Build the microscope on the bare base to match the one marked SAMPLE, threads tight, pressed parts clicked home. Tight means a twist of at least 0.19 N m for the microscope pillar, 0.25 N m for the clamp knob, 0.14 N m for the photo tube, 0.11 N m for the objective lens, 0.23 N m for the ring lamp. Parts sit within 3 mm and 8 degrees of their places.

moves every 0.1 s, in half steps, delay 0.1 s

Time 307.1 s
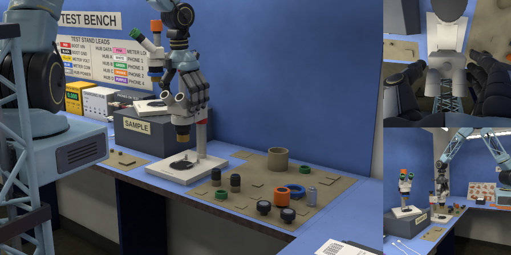C517 R491587616502600502580499440099t500437676i530559678m500560678r470560678e422441562

R500452498
R500436498
R500436498
R498446500
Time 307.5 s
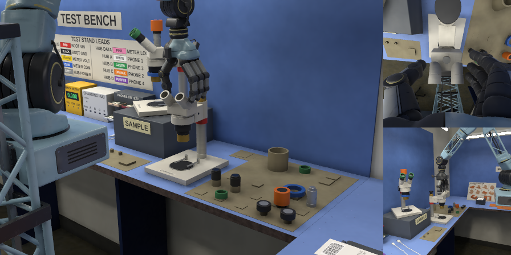C517 R491577616502600502580500440099t500437676i530559678m500560678r470560678e420437557

R500464500
R500476500
hold
R500496502
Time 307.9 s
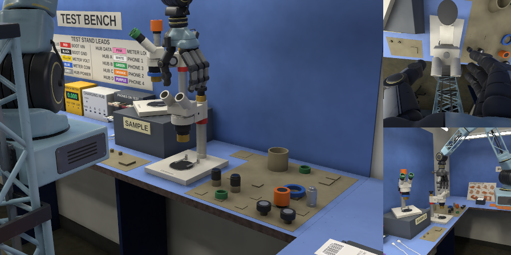C517 R491570616502600502580500440099t500437676i530559678m500560678r470560678e419435552

hold
hold
R500500498i500501500
Rt500496501i500510500m500505501r500510500
Rt500489503i500526498m500515502r500526498
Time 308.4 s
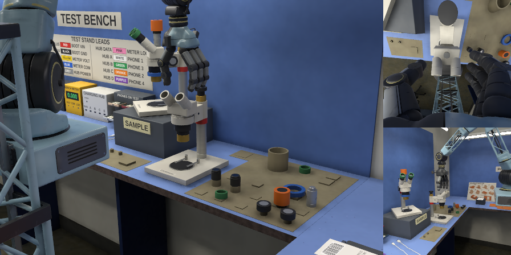C517 R491570616502600502580499440099t500438676i530560678m500560678r470560678e419435552

Rt500479502i500547490m500523501r500547490
Rt500475499i500546486m500523499r500548484
Rt500483499i500533485m500516498r500534485
Ri500518489r500518489
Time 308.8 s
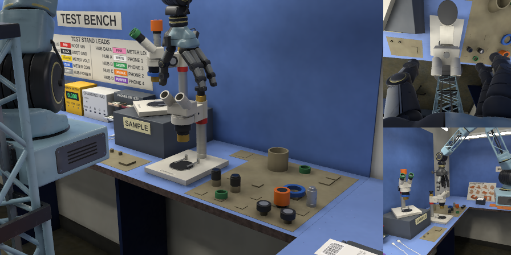C517 R491570616502600502580499440146t500416678i530608669m500585679r470609668e419435552

Rt500494498i500511491r500510492
Ri500508494m500501500r500507494
R502500500t500499499i500505496m500498500
R515500498500504500500t500504499m500495500
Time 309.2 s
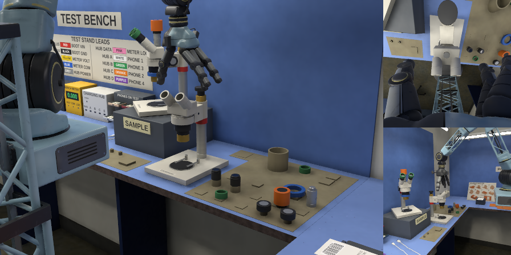C517 R491570616502600502580499440152t500409676i530624657m500590678r470624657e419435552

R535500492500510500500t500508500m500491500
R567500486498520500500t500510500m500490500
R598500479498530501500t500510500m500490500
R621500477498536501500t500509500m500490500
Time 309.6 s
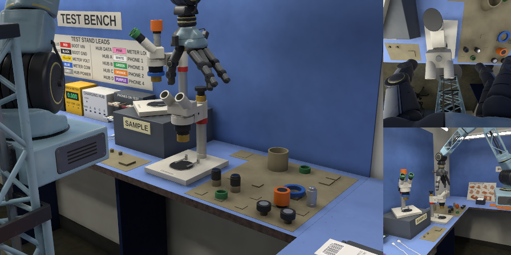C517 R500570614502600501574499433139t500418676i530625657m500579679r470625657e421436554

R633500472498540501500t500507499m500490499
R635500470498542500500t500506499m500490499
R633502472498542500500t500506500m500489500
R630512475498540500500t500507500m500489500e574558552
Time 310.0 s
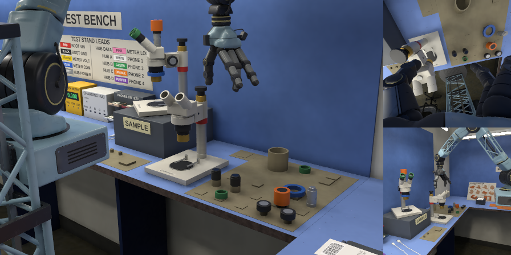C517 R527570609501600498552498414117t500426676i530625657m500567678r470625657e433444564

R624526482498536500500t500508500m500489500e577566553
R612550491500532500500t500509500m500489500e580574549
R601572501500526500500t500509500m500489500e583578546
R591592507500520500500t500509500m500488500e582586543
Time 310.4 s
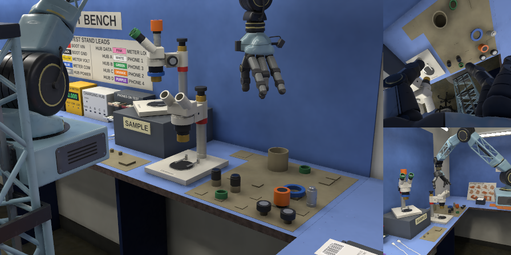C517 R551577607499600497529497404096t500434676i530625657m500554678r470625657e450457575

R585604513500516498500t500509500m500488500
R581612514500514498500t500509500m500489500
R580610516500514498500t500509500m500495500
R582610517500516498500t500509500m500495500
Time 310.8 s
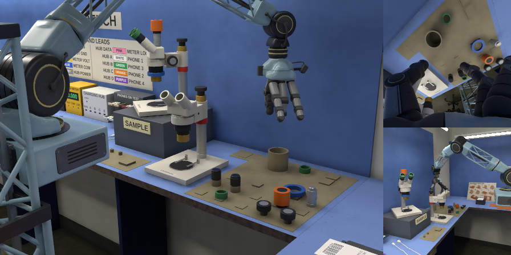C517 R568598609498600495518496402073t500444676i530625657m500540678r470625657e467477583

R580610516502516499500t500510500
R575604515502514499500t500511500m500498500
R569592511502512499500t500502500m500499500
R557576512503510497500t500506499i500498502m500488498r500497502
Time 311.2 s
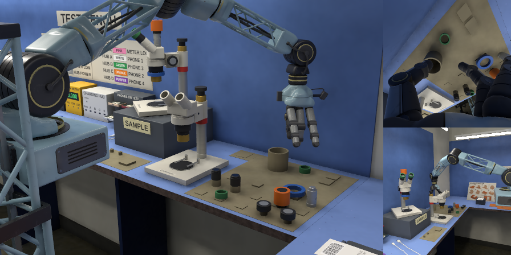C517 R584619612497600495507495400060t500455676i530625657m500537678r470625657e484499586

R543560511503508497500t500502500i500500499m500499500r500501500
R527538509500506498500t500505500m500502500
R517522504t500504500i500501499r500502499
R510510502i500505496
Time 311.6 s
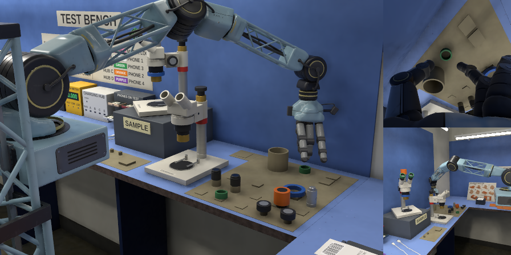C517 R593630613497600495501495400054t500458676i530621660m500535678r470625656e494515584

R504504501502500499500i500505496
Ri500502498
hold
Ri500500499
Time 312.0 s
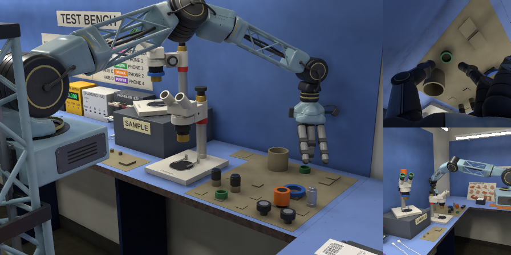C517 R594631613497600496501496400054t500460676i530624658m500537678r470625657e495516583

Ri500503497
hold
hold
R500512500500500498500
R500528500
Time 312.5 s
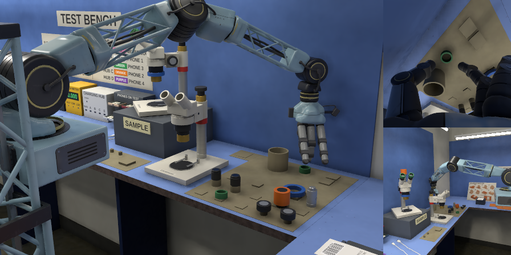C517 R593631614497600496501496400054t500460676i530622659m500537678r470625657e495516584

R500546500
R500554498
R500544498
R500528500
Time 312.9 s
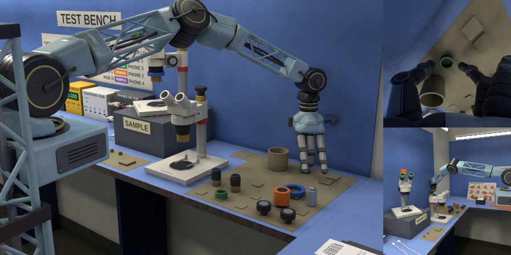C517 R594641613498600496501496400054t500460676i530623659m500537678r470625657e496521584

R500512500
hold
hold
Rt500502500i500502498m500499500
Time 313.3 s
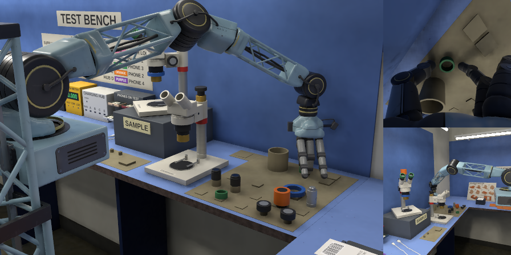C517 R593643613498600496501496400054t500460676i530623659m500537678r470625657e496523584

Rt500505500m500495500
Rt500509500m500492500
Rt500505500m500496500
Rt500505500m500496500
Rm500497500
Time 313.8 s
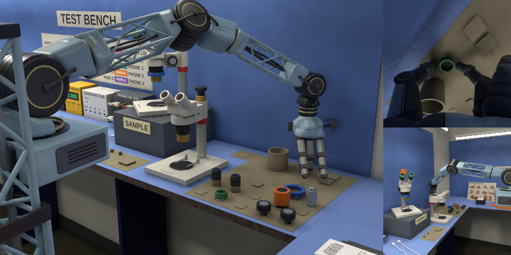C517 R594643613498600496501496400041t500467676i530622660m500531678r470625657e496523584

Rt500509498i500501499m500486497r500497502
Rt500518494i500497502m500474491r500494505
Rt500523492i500494505m500467486r500493506
Rt500517494i500489508m500477491r500492506
Rt500511498i500491507m500486496r500492506
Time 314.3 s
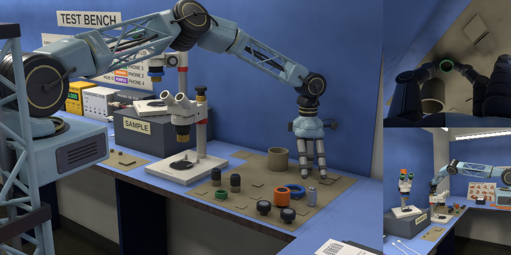C517 R594643613498600496501496400029t500472675i530616665m500524676r470620661e496523584

Rt500506499m500493498r500492506
Rt500503500m500496500r500492505
Rt500501500i500502499m500498500r500492505
Rt500501500m500499500r500494504
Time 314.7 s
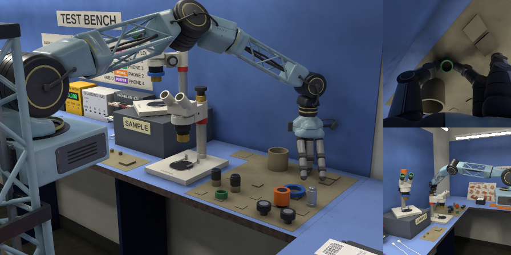C517 R594643613498600496501496400027t500473675i530606671m500523676r470611668e496523584

R500498500t500499500i500505496m500501500r500497502
R500484500t500499500i500507495m500501500r500503498
R498466500500498500500t500499500i500510493m500501500r500507495e486482507
R485442494500488498500i500511492r500509494e475450510
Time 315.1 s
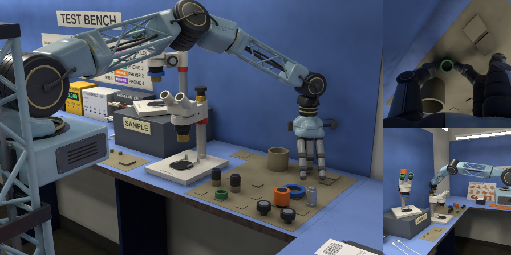C517 R594642613498600496501496400030t500472675i530608670m500525677r470605671e496522584

R468426488500472500500i500508494r500509494
R450414477498456500500t500501500i500506495m500499500r500507495
R437414470498444500500t500502500i500503497m500496500r500504497
R421434463498434500500i500501499r500499500
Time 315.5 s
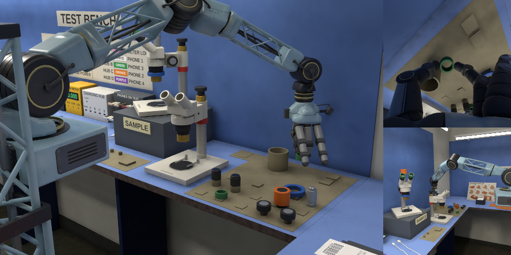C517 R588628611500600496518496402032t500471675i530618663m500526677r470616664e489507585

R406456456498428501500m500497500r500497502
R394488446498426501500
R387512441500426502500t500501500m500499500r500501500
R383526433500432502500i500504497r500502499
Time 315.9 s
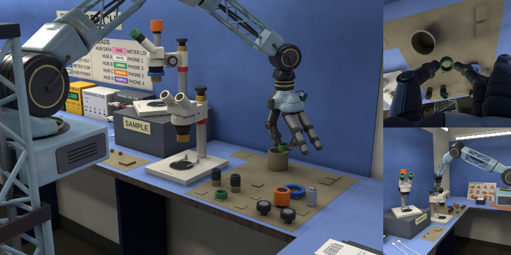C517 R570619602502600497562496422031t500471676i530617664m500526678r470615665e477483581

R386524428498438501500r500503498
R392518427498444501500i500504496m500499499r500503498
R402514432500452502500t500501500i500503497r500503497
R420510443500462502500i500502498r500503498
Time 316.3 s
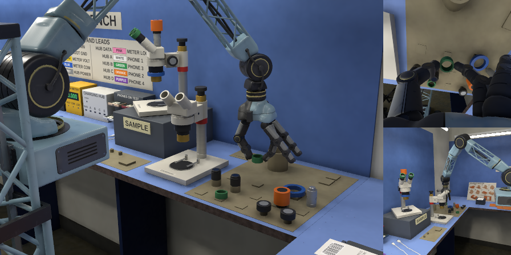C517 R547624588503600498591496458032t500471676i530619662m500526678r470618663e472467571

R436508453500470502500i500501499r500502498
R454506470500478502500m500499500r500502498
R470504478500486502500
R486502488
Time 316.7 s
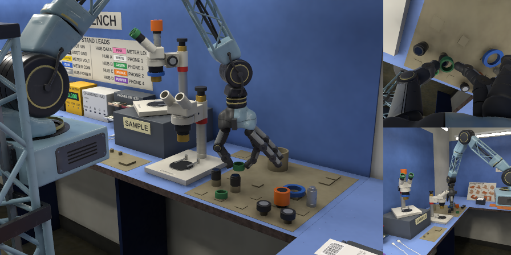C517 R533626578503600500598497480033t500471676i530621660m500526678r470620661e471458562

R495500497498498501500i500501499r500501499
hold
hold
hold
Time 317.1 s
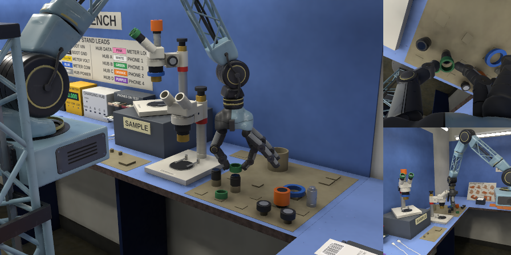C517 R531626576503600499599497483034t500471676i530621660m500527678r470621660e471458561

Rr500501500
hold
hold
R500506500502500499500
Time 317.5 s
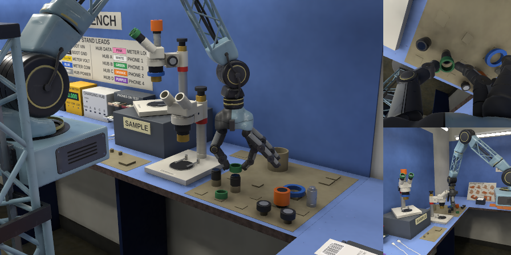C517 R531626576503600498598497483034t500471676i530622659m500528678r470623659e471458562

R498512500r500501499
R498516500
R500514500
R500510500r500499500
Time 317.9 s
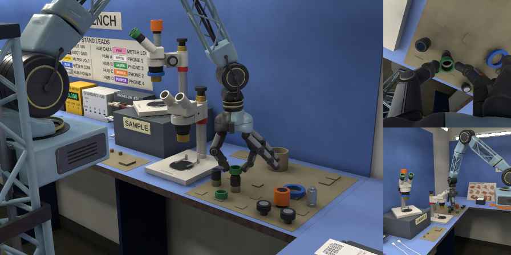C517 R531628576503600499598497483034t500471676i530622659m500528678r470623659e472459561

hold
R499502498500500498500
hold
R500502498
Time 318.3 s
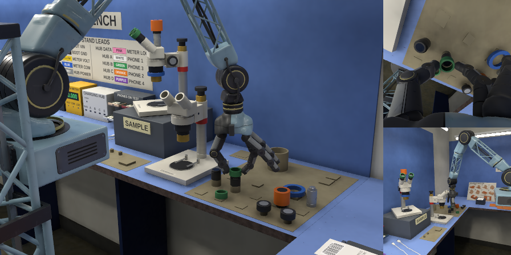C517 R531629576504600500598496483034t500471676i530622659m500528678r470621659e473459562

hold
R502502500
R501502502
R500504502
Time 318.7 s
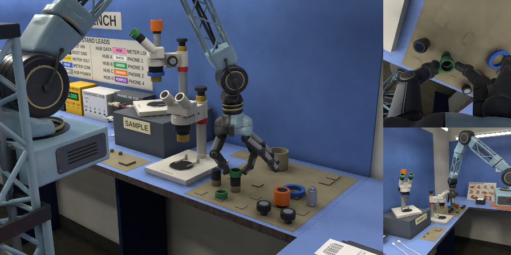C517 R531630576504600500598496483034t500471676i530622659m500528678r470622659e473459561

R498506500
hold
hold
R500500500
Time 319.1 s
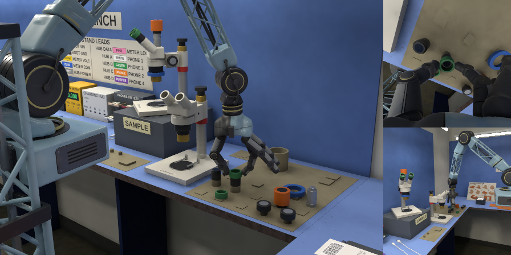C517 R531631576504600500598496483034t500471676i530622659m500528678r470622659e474460562

hold
Rt500503499m500494498
Rt500511497i500497503m500481494r500498502
Rt500521493i500494505m500468487r500496503
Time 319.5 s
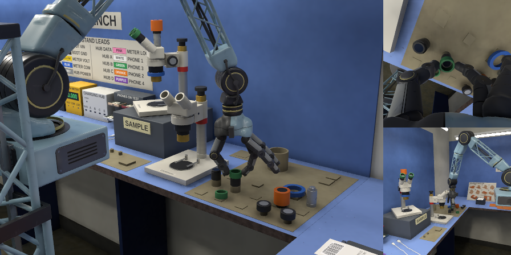C517 R531631576504600500598496483034t500471676i530622659m500527678r470622659e474460562

Rt500528488i500492506m500459480r500493505
R500502500t500528488i500492506r500492506
R500506500t500528488i500492505m500459480r500492505
R500512500t500527489i500492505r500492505
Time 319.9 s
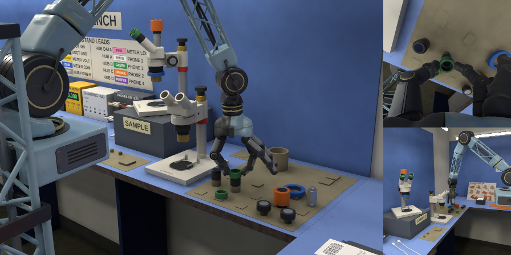C517 R531631576504600500598496483030t500472676i530614665m500525678r470616663e474460562

R500516500i500492505r500492505
R500520500i500492505
Ri500492505r500495503
Rt500527489i500491504m500459481r500495503
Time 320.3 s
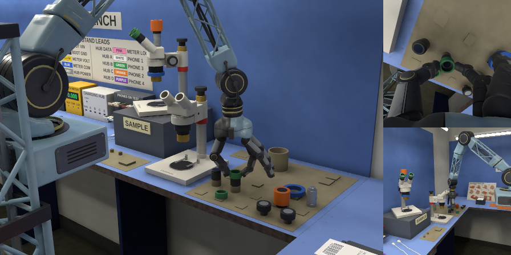C517 R531632576504600500598496483030t500473675i530605671m500526677r470607669e475461562

Ri500493503r500495503
Ri500495502r500495503
Rr500495503
R500508500i500498501r500495503
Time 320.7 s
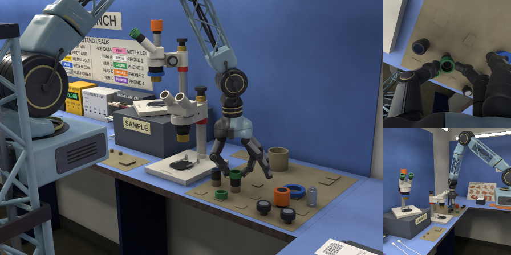C517 R531632576504600500598496483030t500473675i530596675m500526677r470601673e475461562

R500502500t500521492i500499501m500468487r500497502
R500502498t500507498i500501500m500488497r500501499
Rt500499500m500499500r500503498
Rm500501500
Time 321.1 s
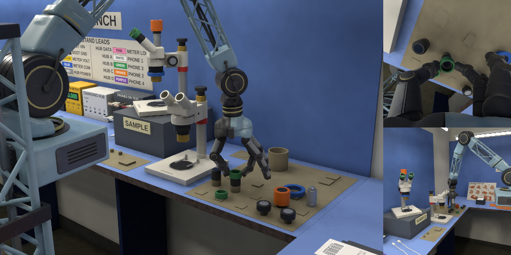C517 R531631576504600500598496483031t500472675i530596676m500526678r470598675e474461562

hold
R500502500t500500499
Rt500498500m500502500
Rt500493500i500509495m500507500r500508496
Rt500489501i500517490m500511500r500516491
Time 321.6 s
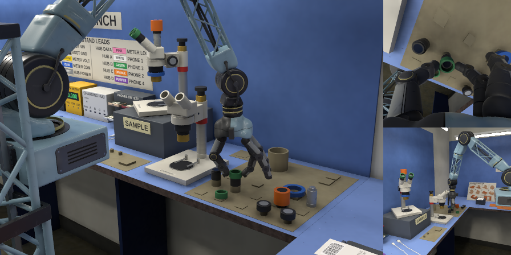C517 R531632576504600500598496483036t500469675i530596676m500529678r470600673e475461562

Ri500520488m500508500r500518489
Rt500495500i500516489m500504500r500515489
Rt500499500i500513490r500510492
R500498500e495500505
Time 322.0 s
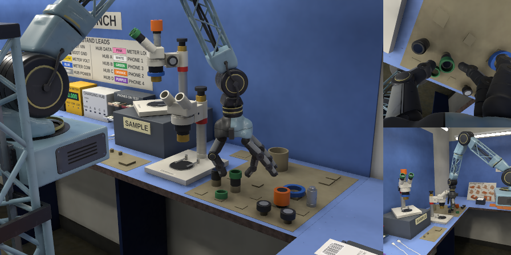C517 R531632576504600500598496483054t500461676i530615664m500537678r470618663e475461562

R500486500i500506495r500504497
R500470500
R513452497
R531442493t500498500m500502500
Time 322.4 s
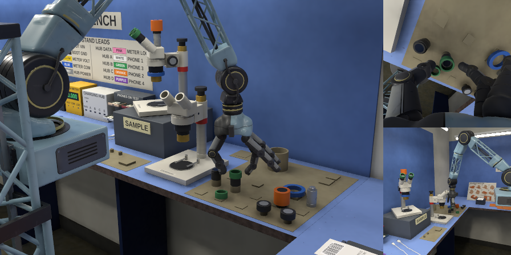C517 R531629576504600500598496483054t500461676i530624657m500537678r470625657e472459562

R563448489500500502500t500494500m500505500
R589464481t500491500m500509500
R609500478499500504500t500489500m500511500
R613532477t500489500m500511500
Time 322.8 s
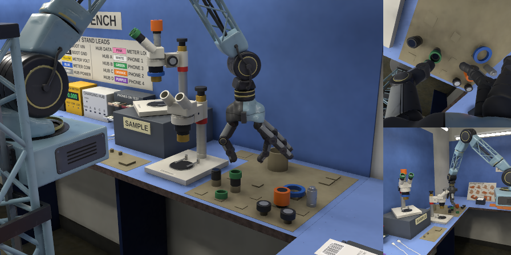C517 R542619574504600500598496483062t500457676i530624657m500542678r470625657e473457558

R607550477m500507500
R598548481502500500500
R581540483
R565532488
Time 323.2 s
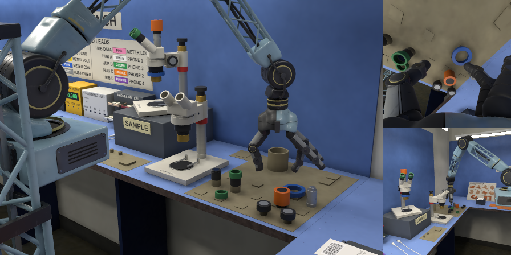C517 R564627570501600499599499483081t500447676i530624657m500551678r470625657e489469558

R541520492
R524510496
R511506497
hold
